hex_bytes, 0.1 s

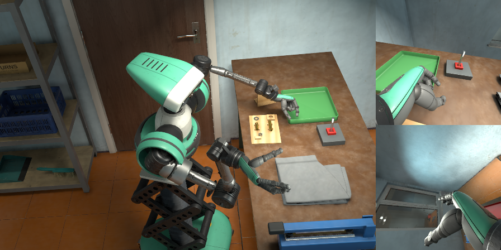R 192 1009 891, 98 -17 -3, 4 39 -92, 96, tips 15 -12 123, 21 106 124, 4 106 125, -13 107 122, -28 104 102. L 395 1486 1671, 28 76 -58, -90 -1 -44, 17, tips 15 -24 124, 15 -69 126, 7 -43 74, -10 -40 66, -22 -39 60. Base. Camera 1574, -7 67 74, 100 10 0

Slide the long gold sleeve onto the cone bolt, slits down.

80080080080080080000080080080080080080080080080080080080080080080077B8927B37857BC8B6D1B800800800800800800800800800800800800800800800800800800
